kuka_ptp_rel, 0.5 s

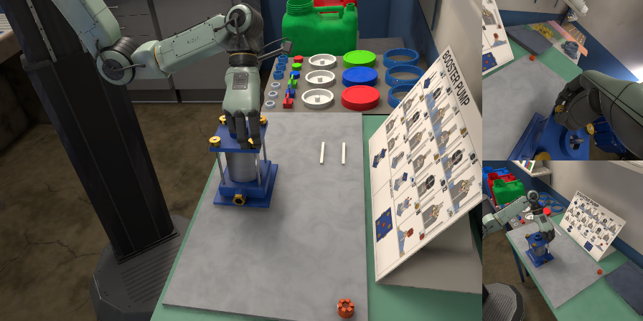R joints -50 13 97 -39 -106 79, 485 289 1004, 0 0 -100, 75 -66 0, 14, tips 19 40 148, 32 73 149, 7 74 149, -13 52 67. Torso joints 825. Base. Camera 1186 -53 1548, -73 31 -61, 48 87 -13

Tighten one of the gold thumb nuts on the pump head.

PTP_REL {A1 0.15, A2 -0.91, A3 1.19, A4 0.60, A5 1.78, A6 -2.55}
GRIP(17.7)
SET_thumb({thumb_x -7.0, thumb_y -23.2, thumb_z 7.6})
SET_index({index_x 3.0, index_y 12.4, index_z 3.7})
SET_middle({middle_x -0.1, middle_y 12.7, middle_z 5.2})
